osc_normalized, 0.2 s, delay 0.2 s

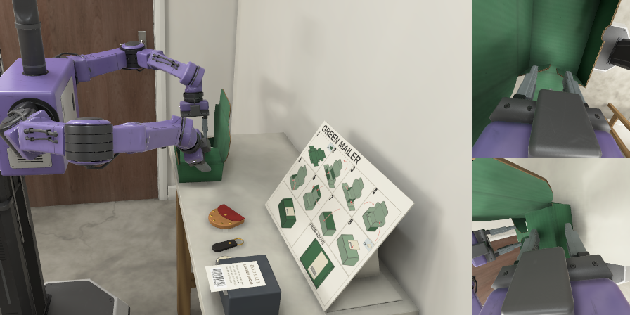R 527 -89 959, 40 57 -72, 1 -79 -62, 54. L 517 99 952, 6 -21 -98, -100 0 -6, 53. Base. Camera 383 -1321 1606, 17 87 -46, 98 -17 6

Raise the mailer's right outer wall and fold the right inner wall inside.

[0.021, 0.013, -0.036, -0.193, -0.091, -0.046, -0.03, 0.000, 0.000, 0.000, 0.000, 0.000, 0.000, -0.15, 0.000, 0.000, 0.000]
